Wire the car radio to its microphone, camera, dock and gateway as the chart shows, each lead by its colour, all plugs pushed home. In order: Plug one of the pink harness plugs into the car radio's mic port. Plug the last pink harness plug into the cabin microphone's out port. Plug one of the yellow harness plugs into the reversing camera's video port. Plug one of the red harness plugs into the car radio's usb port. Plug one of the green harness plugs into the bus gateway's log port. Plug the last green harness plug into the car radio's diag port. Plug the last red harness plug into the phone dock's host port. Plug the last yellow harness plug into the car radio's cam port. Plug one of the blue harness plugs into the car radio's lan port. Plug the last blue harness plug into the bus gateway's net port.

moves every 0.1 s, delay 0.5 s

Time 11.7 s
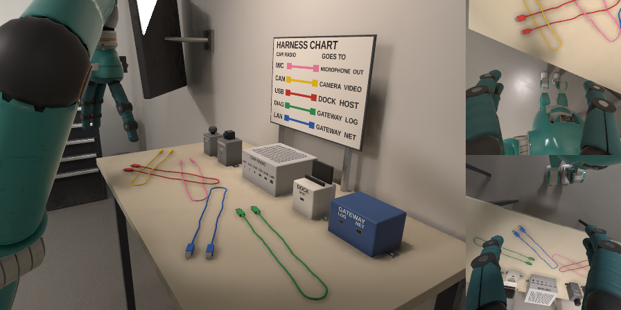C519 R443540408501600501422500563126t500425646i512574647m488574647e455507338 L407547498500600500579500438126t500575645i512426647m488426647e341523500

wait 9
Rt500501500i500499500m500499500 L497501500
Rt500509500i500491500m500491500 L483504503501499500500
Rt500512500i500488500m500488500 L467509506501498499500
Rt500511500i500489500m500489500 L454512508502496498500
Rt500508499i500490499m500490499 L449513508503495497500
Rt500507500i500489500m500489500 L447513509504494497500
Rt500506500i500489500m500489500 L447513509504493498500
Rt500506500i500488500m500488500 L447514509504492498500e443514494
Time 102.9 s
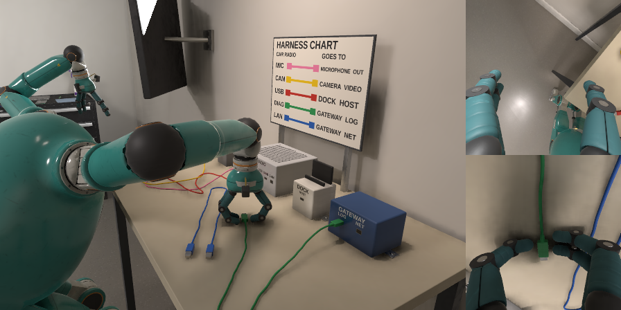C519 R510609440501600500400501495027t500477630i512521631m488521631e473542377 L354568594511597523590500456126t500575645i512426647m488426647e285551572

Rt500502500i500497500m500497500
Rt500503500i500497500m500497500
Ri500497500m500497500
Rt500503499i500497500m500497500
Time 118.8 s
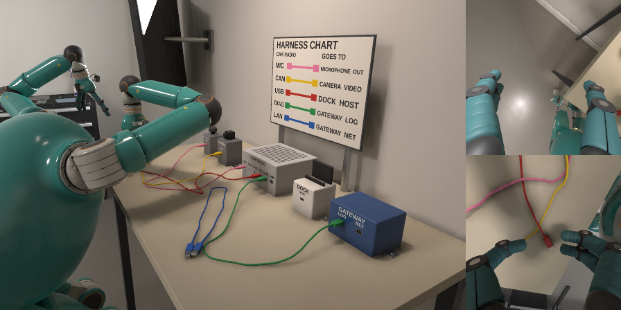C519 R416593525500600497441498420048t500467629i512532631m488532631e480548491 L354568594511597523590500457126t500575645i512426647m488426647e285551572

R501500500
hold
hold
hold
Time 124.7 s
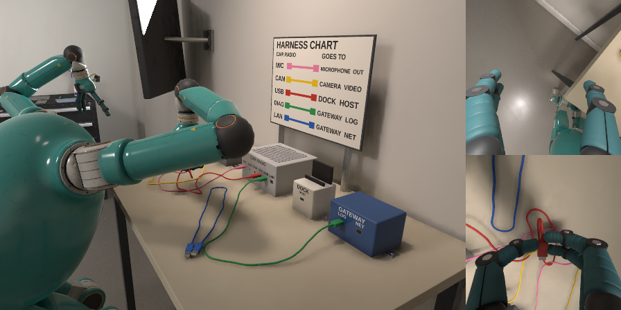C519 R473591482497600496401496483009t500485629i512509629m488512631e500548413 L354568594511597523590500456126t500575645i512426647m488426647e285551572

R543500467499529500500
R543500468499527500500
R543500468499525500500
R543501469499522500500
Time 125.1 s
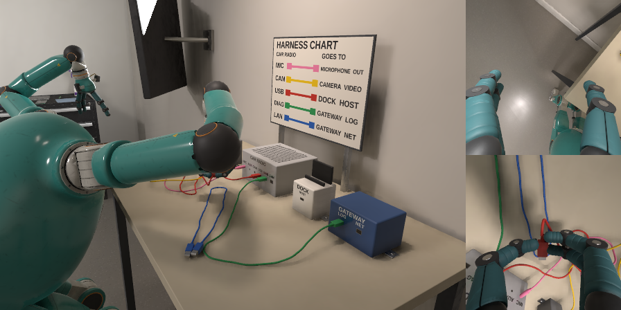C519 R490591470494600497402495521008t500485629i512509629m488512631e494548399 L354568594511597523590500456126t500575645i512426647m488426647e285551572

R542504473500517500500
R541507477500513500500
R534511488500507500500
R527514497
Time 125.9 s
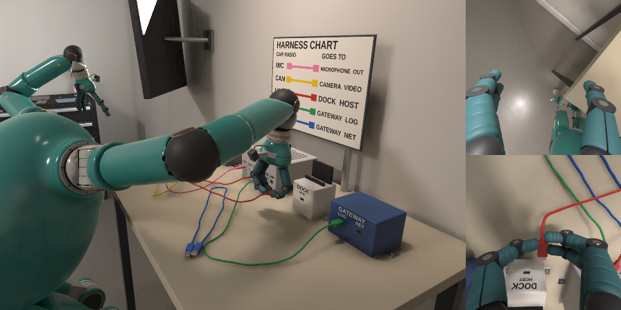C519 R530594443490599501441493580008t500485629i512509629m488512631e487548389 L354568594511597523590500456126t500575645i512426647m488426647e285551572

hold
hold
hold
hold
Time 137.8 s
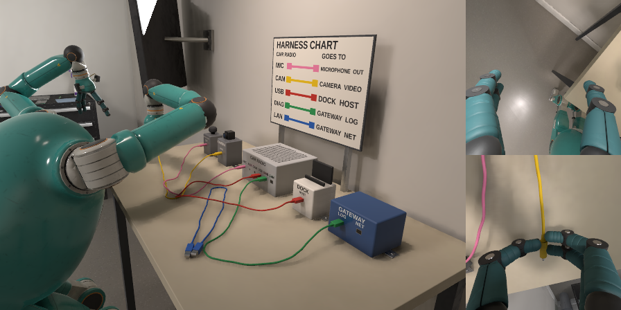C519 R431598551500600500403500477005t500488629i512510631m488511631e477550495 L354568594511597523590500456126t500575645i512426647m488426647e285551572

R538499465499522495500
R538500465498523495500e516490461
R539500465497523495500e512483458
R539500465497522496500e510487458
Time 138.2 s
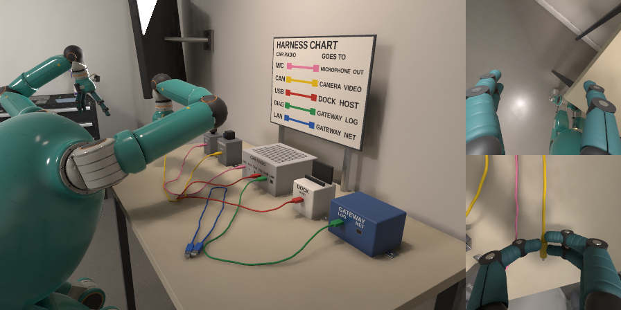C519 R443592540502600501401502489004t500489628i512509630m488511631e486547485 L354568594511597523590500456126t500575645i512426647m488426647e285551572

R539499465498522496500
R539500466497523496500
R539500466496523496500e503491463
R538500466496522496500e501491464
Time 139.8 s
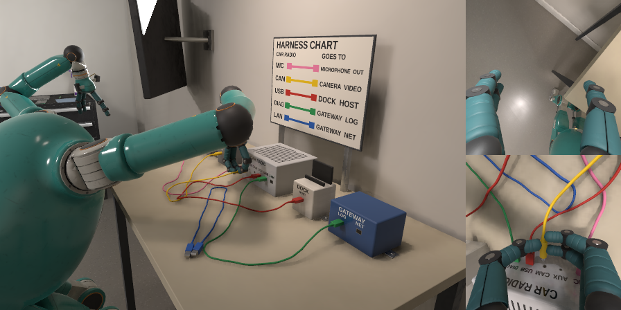C519 R507597491510597478447524581004t500489629i512509630m488511631e502544430 L354568594511597523590500456126t500575645i512426647m488426647e285551572

hold
R502497503499499502500
R503495506499499503500
R503498505
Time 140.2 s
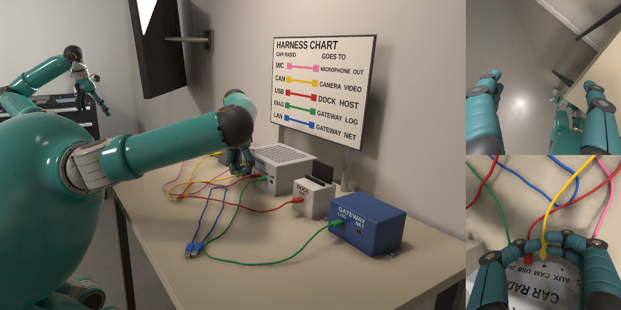C519 R509599493510597478447524581004t500489629i512509630m488511631e502545431 L354568594511597523590500456126t500575645i512426647m488426647e285551572

R504502502
R505505501
R504504501
R503502501
R503500502
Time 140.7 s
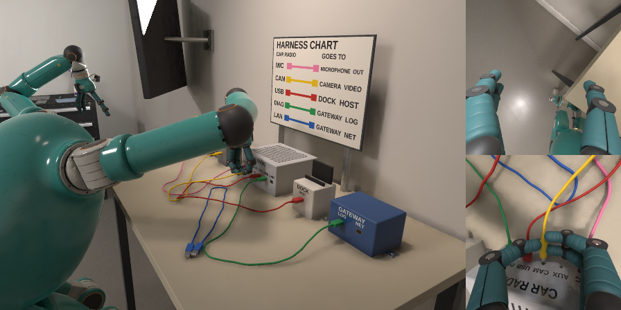C519 R510598494508597477446524581004t500489629i512509630m488511631e502545434 L354568594511597523590500456126t500575645i512426647m488426647e285551572

R504499502
R504499503
hold
hold
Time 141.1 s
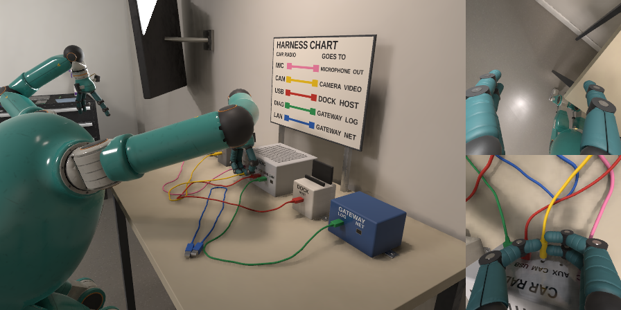C519 R511599495508597477446524581004t500489629i512509630m488511631e502546434 L354568594511597523590500456126t500575645i512426647m488426647e285551572

R502500501
hold
hold
R503500502
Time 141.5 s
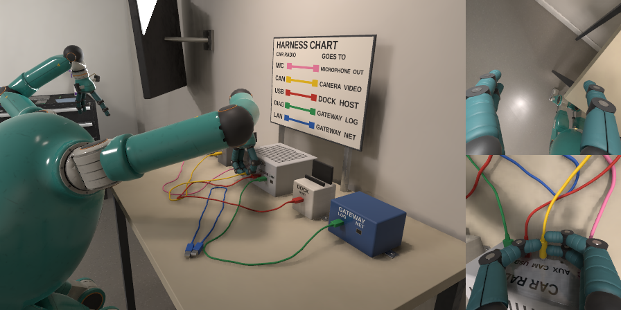C519 R512599495508597477446524580004t500489629i512510630m488510630e502546435 L354568594511597523590500456126t500575645i512426647m488426647e285551572

R505499503
R506499504
R506500504500500500500
R507500505
R507500505
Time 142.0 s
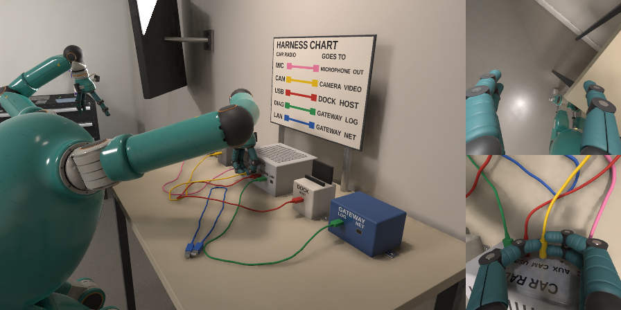C519 R513599495508597477446524580004t500489629i512510630m488511630e502546435 L354568594511597523590500456126t500575645i512426647m488426647e285551572

hold
R504500503
hold
hold
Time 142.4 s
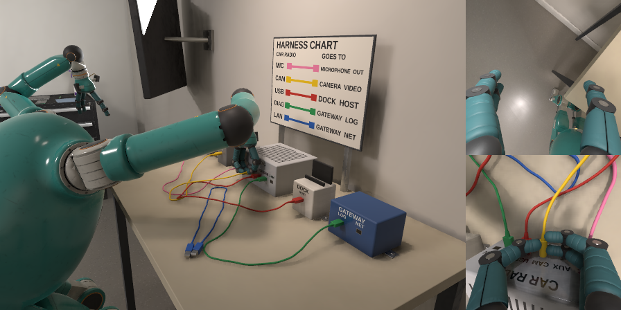C519 R514599496508597476446524580004t500489629i512509630m488511630e502546436 L354568594511597523590500456126t500575645i512426647m488426647e285551572

R505500504t500513492i500490495m500489494
R507500504t500515490i500488493m500487493
Rt500516489m500487492
Ri500487492
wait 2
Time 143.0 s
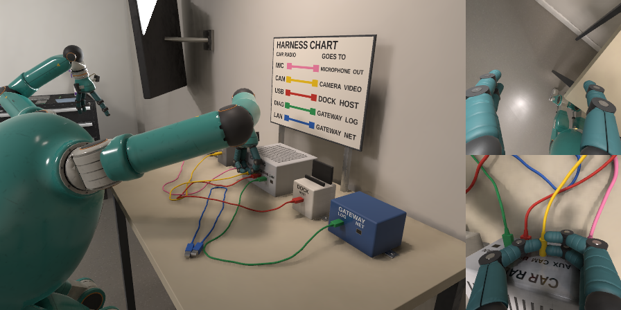C519 R514599496508597476445524580004t500489629i512509630m488510630e502546437 L354568594511597523590500456126t500575645i512426647m488426647e285551572

R503499503
R501500501t500512492i500490494m500490494
R500500501t500504497i500496498m500496498
Rt500499500i500501500m500501500
Rt500498500i500502500m500502500
Rt500497500i500504500m500504500
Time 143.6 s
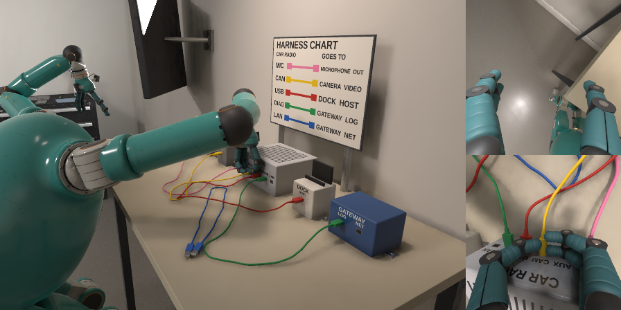C519 R514599496508597476445524580004t500489629i512509630m488510630e502546437 L353568594511597523590500456126t500575645i512426647m488426647e285551572

Rt500496500i500505500m500504500
Rt500495500i500505500m500505500
Rm500505500
Rt500496500
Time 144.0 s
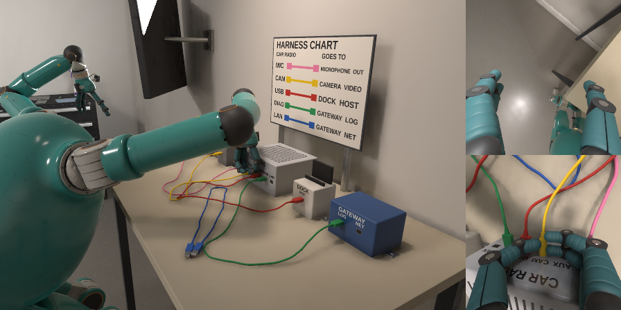C519 R514599496508597477446524580005t500488630i512509630m488511631e502546436 L354568594511597523590500457126t500575645i512426647m488426647e285551572

hold
hold
Rt500499501
Rt500500501
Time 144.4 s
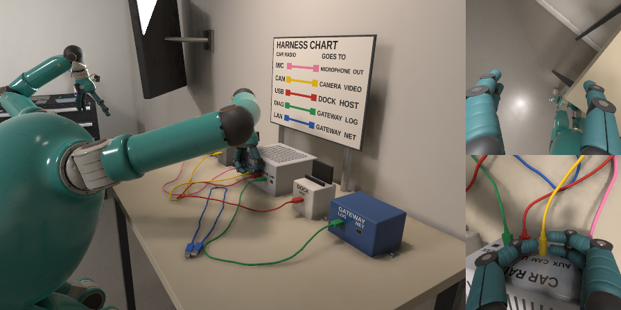C519 R514599496508597477445524580014t500484629i512514630m488515631e502546436 L354568594511597523590500456126t500575645i512426647m488426647e285551572

hold
Rt500501500
R500499500t500501500m500499500
R500495500t500501500
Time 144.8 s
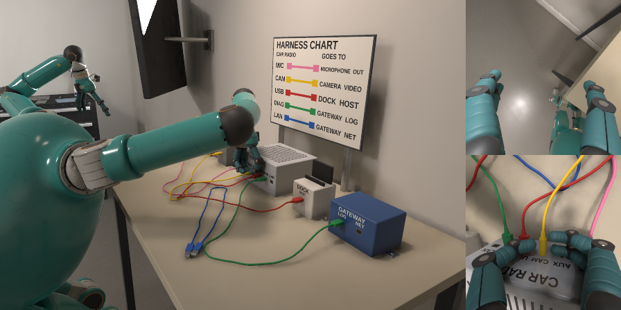C519 R514599496508597477445524580019t500481629i512516630m488518631e502546436 L354568594511597523590500456126t500575645i512426647m488426647e285551572

R499490500t500501500
R498485499
R497482498t500496500i500505500m500505500e497491499
R493480496500497500500t500487500i500514500m500513500e495486496
R489480493500492500500t500483504i500521508m500521508e494484491
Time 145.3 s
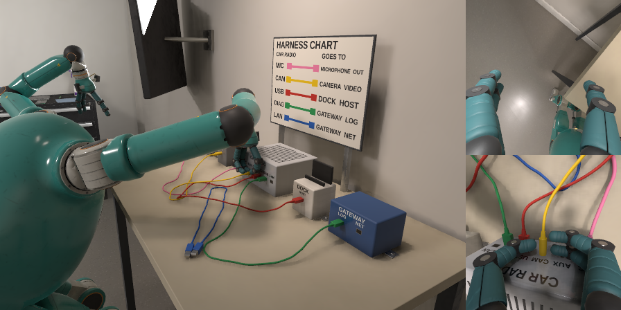C519 R514599496508597477445524580018t500482630i512516630m488518631e502546436 L354568594511597523590500456126t500575645i512426647m488426647e285551572

R483483490500484501500t500481512i500526516m500521515e495488486
R479487488501476501500t500473515i500528514m500522513
R477492486501468501500t500477511m500520508
R476495486501461502500i500511502
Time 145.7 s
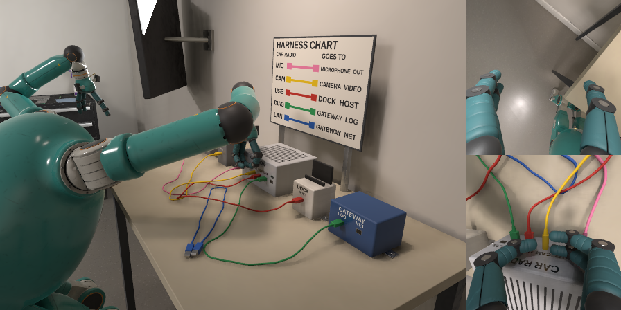C519 R513592496508597477445524580021t500481630i512518630m488519631e501542435 L354568594511597523590500456126t500575645i512426647m488426647e285551572

R475497488501455503500
R474497491501453503500
R474498495501452503500e495500480
R473499499500452503500e495498484
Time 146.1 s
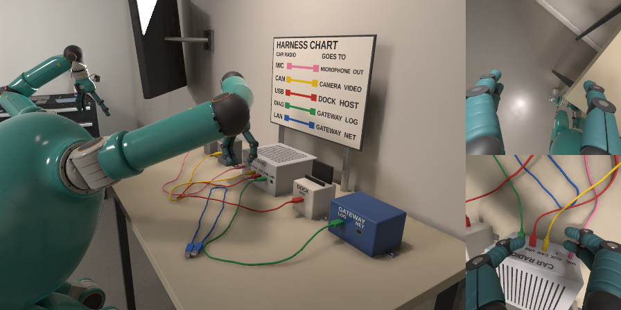C519 R507586492513597480429523566068t500459641i512545644m488542643e500538430 L354568594511597523590500456126t500575645i512426647m488426647e285551572

R473499503500452503500
R474499507499451504500
R475500508499451504500
R475501509499452503500
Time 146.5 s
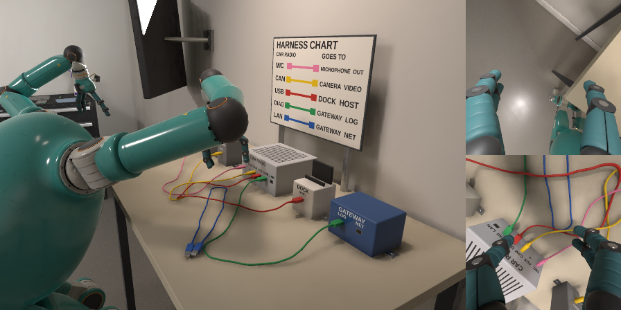C519 R496584487520598493403520510095t500443645i512555647m488555646e498539420 L354568594511597523590500456126t500575645i512426647m488426647e285551572

R475501509498452502500e502499504
R475500509498452502500e501497509
R476500509498451502500e502498512
R477500509498451502500
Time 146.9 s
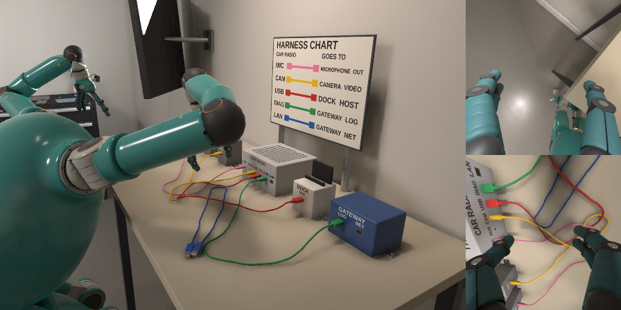C519 R484583488516598506420517442095t500444645i512555647m488555646e497539415 L354568594511597523590500456126t500575645i512426647m488426647e285551572

R478500508497452502500
R479500508497452501500
R481500507498451500500e503500522
R483500506498452500500e502499521
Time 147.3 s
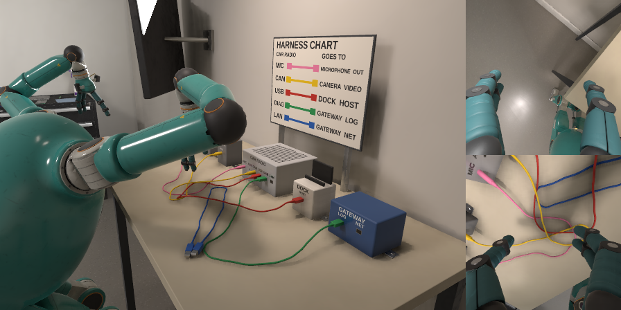C519 R473583492506599512478513403095t500444645i512555647m488555646e498539418 L354568594511597523590500456126t500575645i512426647m488426647e285551572

R486500506498454500500e502501522
R488500505498457499500e502502522
R490500504499464499500
R491500503499472499500
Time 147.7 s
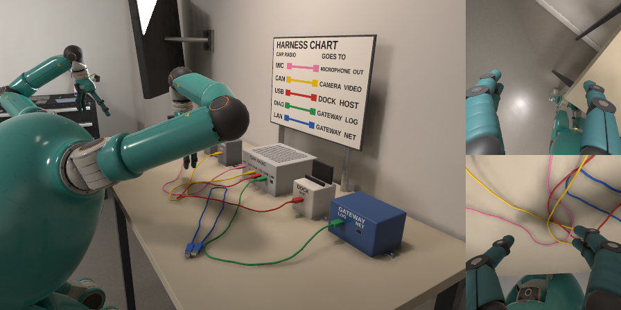C519 R463583495497600509548509413095t500444645i512555647m488555646e500539426 L354568594511597523590500456126t500575645i512426647m488426647e285551572

R493500503499480500500
R496500502500489500500
R498500501500495500500
hold
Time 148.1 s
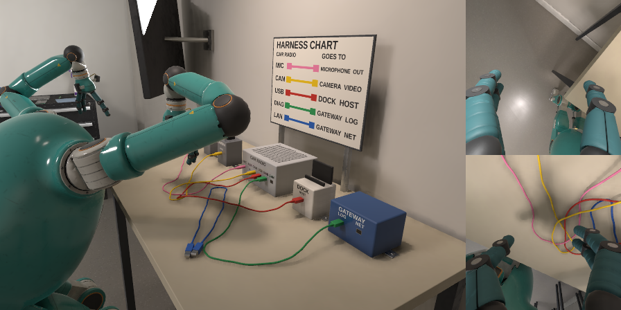C519 R456583498494600502595506469095t500444645i512555647m488555646e500540437 L354568594511597523590500456126t500575645i512426647m488426647e285551572

R500500500
hold
B499499500
B498497500
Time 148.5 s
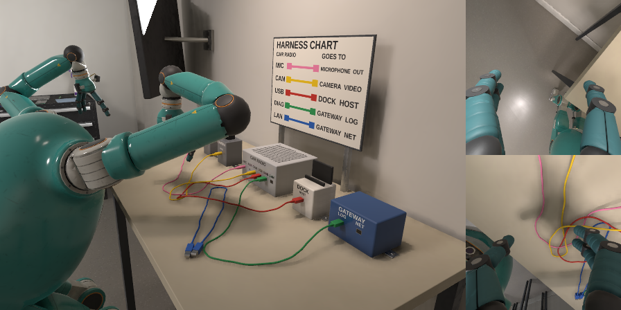C519 R454583499495600500600505493095t500444645i512555647m488555646e500541441 L354568594511597523590500456126t500575645i512426647m488426647e285551572

B496494500
B493490500
B491485500
B488481500
B485477500
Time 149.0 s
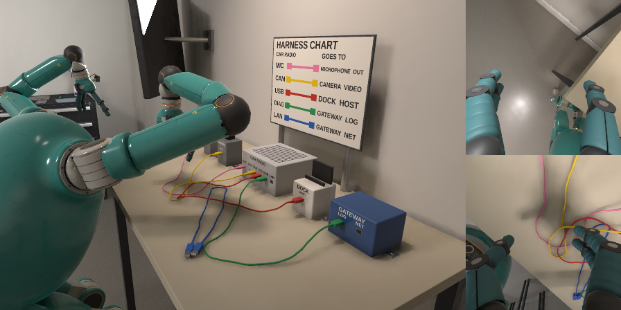C519 R453583498495600500600505495095t500444645i512555647m488555646e501541440 L354568594511597523590500456126t500575645i512426647m488426647e285551571

B483474500
B481471500
B479469500
B478466500
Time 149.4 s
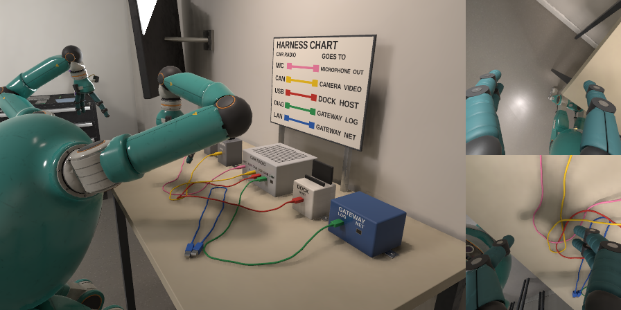C519 R455583491495600500600505495095t500444645i512555647m488555646e502541434 L355568587511597523590500456126t500575645i512426647m488426647e286551564

B477464501
B476463501
B476462500
B475462500
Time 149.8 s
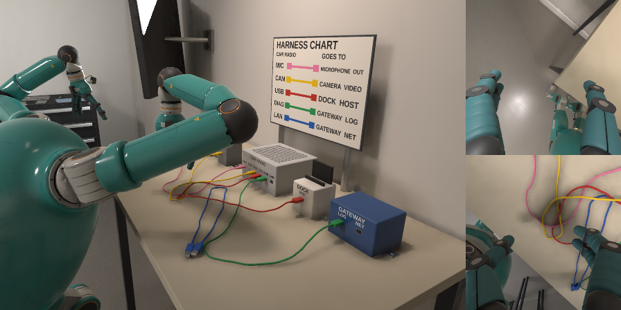C519 R458583477495600500600505495095t500444645i512555647m488555646e505541419 L358568573511597523590500456126t500575645i512426647m488426647e289551550

B475462500
B476463500
B477465500
B478466500
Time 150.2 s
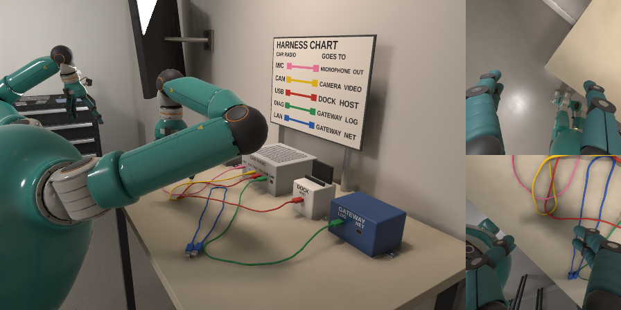C519 R461583461495600500600505495095t500444645i512555647m488555646e507541406 L361568556511597523590500457126t500575645i512426647m488426647e291551536

B479468500
B481470500
B483473500
B485478500
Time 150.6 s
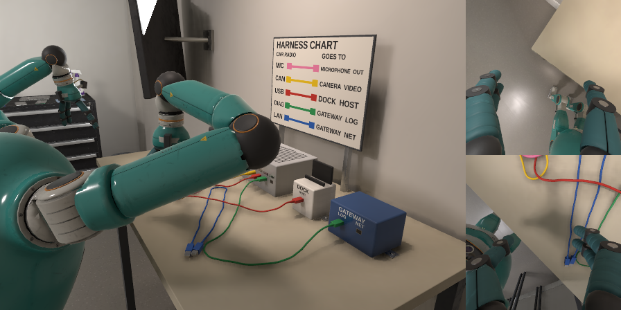C519 R465583442495600500600505495095t500444645i512555647m488555646e511541386 L365568537511597523590500457126t500575645i512426647m488426647e295551517

B488482500
B490485500
B493489500
B496493500
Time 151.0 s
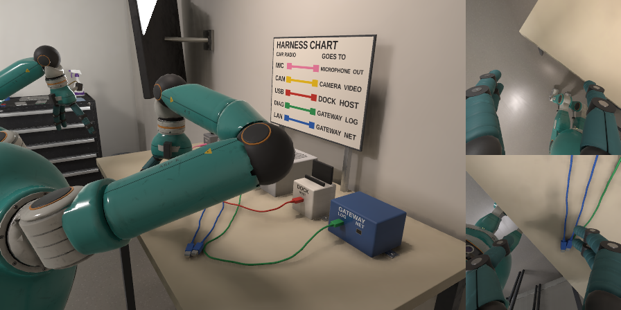C519 R468583426495600500600505495095t500444645i512555647m488555646e515541370 L368568521511597523590500457126t500575645i512426647m488426647e299551500

hold
hold
hold
hold
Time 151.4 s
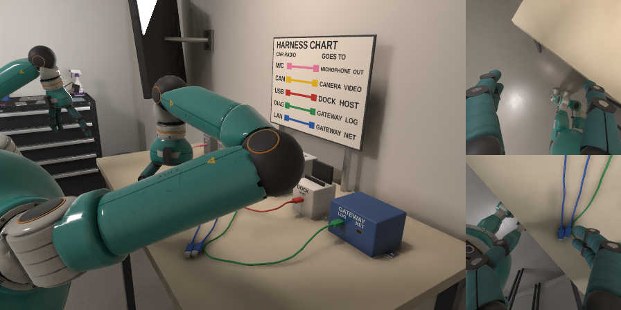C519 R469583417495600500600505495095t500444645i512555647m488555646e517541360 L370568512511597523590500457126t500575645i512426647m488426647e301551490

hold
R500508500
R500516500
R500519499500501500500
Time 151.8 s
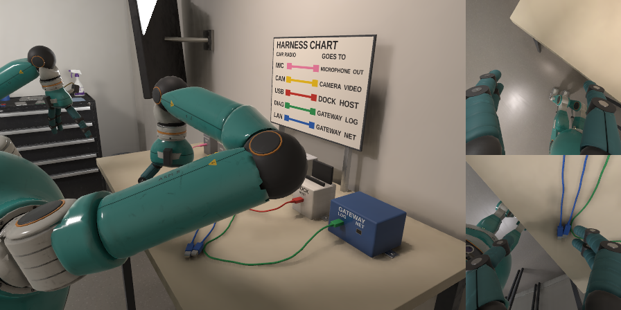C519 R470583416495600500600505495095t500444645i512555647m488555646e517541358 L370568511511597523590500457126t500575645i512426647m488426647e301551488

R499519499
R499516499
R500512500
R500506500
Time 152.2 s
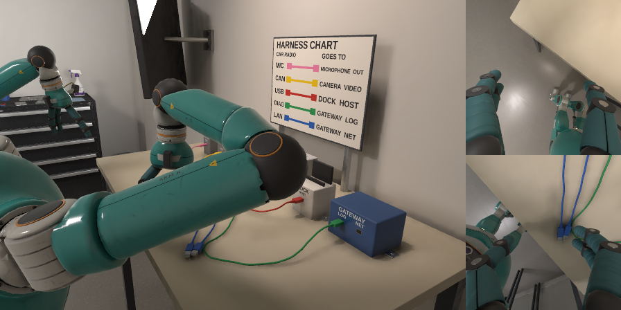C519 R470587416495600500600505495095t500444645i512556647m488555646e518542358 L370568511511597523590500457126t500575645i512426647m488426647e301551488

R500502500
hold
hold
hold
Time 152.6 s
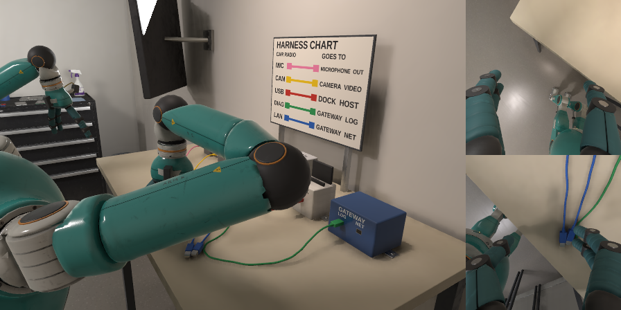C519 R470593415495600500600505494095t500444645i512555647m488555646e518545358 L370568511511597523590500457126t500575645i512426647m488426647e301551488

hold
hold
R500500501
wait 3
R500507506500501500500
R499514511
R499518511500502500500
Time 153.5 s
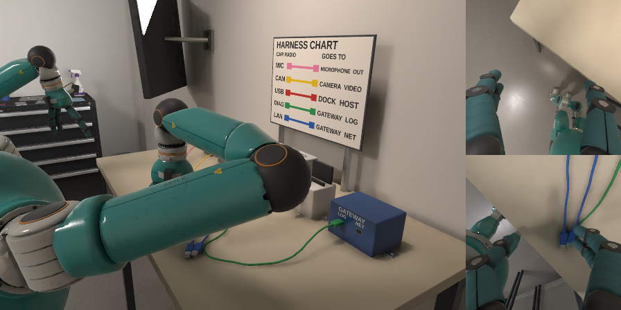C519 R470594416495600500600505494095t500444645i512556647m488555646e519545358 L370568511511597523590500457126t500575645i512426647m488426647e301551488

R499519508e502507506
R500516504501501500500e501504502
R499510501501501500500
R495505501
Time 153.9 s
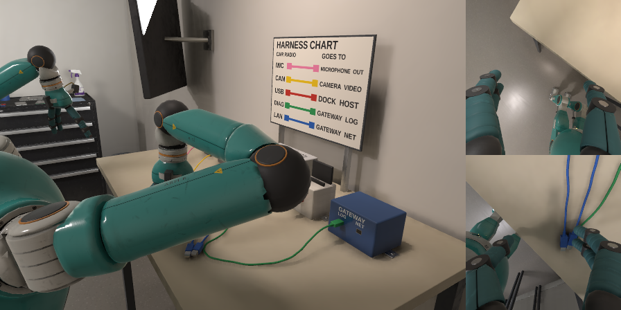C519 R469597418495600500600505493095t500444645i512556647m488555646e519547361 L370568511511597523590500457126t500575645i512426647m488426647e301551488

R489502501
R486500502
R486500502
R488500501
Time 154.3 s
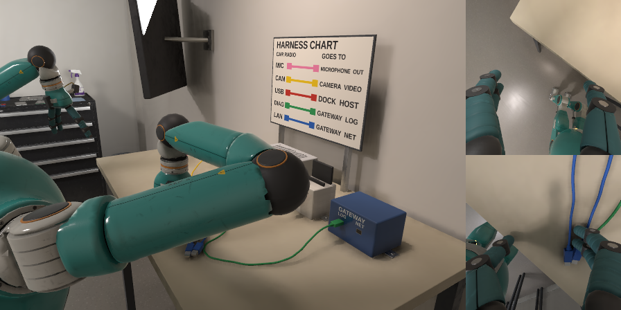C519 R469603420495600501600505491095t500444645i512556647m488555646e519549363 L370568511511597523590500457126t500575645i512426647m488426647e301551488

R491498500
R496489500
R503481497t500509500i500496500m500495500
R511483489499502497500t500516495i500488500m500487499
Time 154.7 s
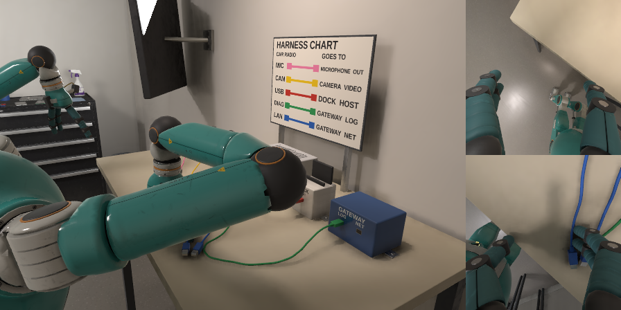C519 R465604421495600501599505491095t500444645i512556647m488556646e519549366 L370568511511597523590500457126t500575645i512426647m488426647e301551488

R516490481499503494500i500488499m500487498
R517497479499503492500t500507496i500488494m500487492
R516500479498503490500t500504496i500488487m500486485e499492484
R513501484498503490500t500506492i500489485m500491489
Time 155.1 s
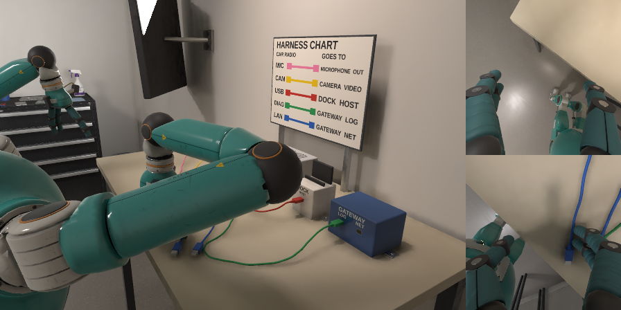C519 R462601421495600501599505491095t500444645i512556647m488556646e518548369 L370568511511597523590500457126t500575645i512426647m488426647e301551488

R508501490499503492500t500505493i500496493
R504501495i500497495m500499497
hold
Rt500500498
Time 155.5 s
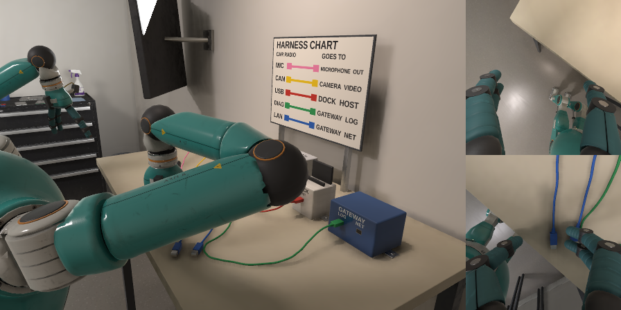C519 R469597413504600500599496487065t500459641i512541643m488539642e518545361 L370568511511597523590500457126t500575645i512426647m488426647e301551488

R500500500t500502497
Rt500503499
Rt500502502i500498499m500498499
Rt500500501i500501500m500500499
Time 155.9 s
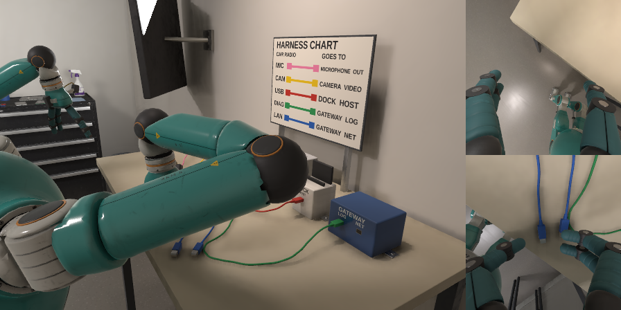C519 R472598409513599498598487484050t500464633i512532631m488532631e518543359 L370568511511597523590500457126t500575645i512426647m488426647e301551488

Rt500500498i500501500m500501500
R500501501t500503497i500496501m500496501
R501509503500499500500t500512498i500489501m500489501
R502518506500498500500t500511499i500489500m500489500
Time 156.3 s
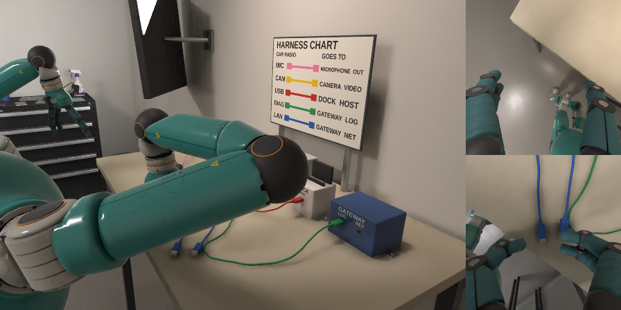C519 R472598409513599498598487484048t500467632i512531630m488531631e518543359 L370568511511597523590500457126t500575645i512426647m488426647e301551488

R502521506499497500500t500506500i500495500m500495500
R501520504500497500500t500502500i500496500m500497500
R500516502500498500500i500498500m500498500
R500511500t500501500
Rt500499499i500499499
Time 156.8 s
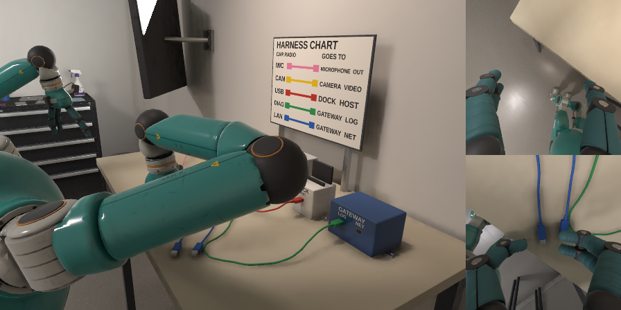C519 R472599410513599498598486484041t500470630i512528631m488528631e518543359 L370568511511597523590500457126t500575645i512426647m488426647e301551488

Rt500502499i500497499m500497499
Rt500504498i500495498m500495498
R500501500
Rt500503501i500497501m500497501
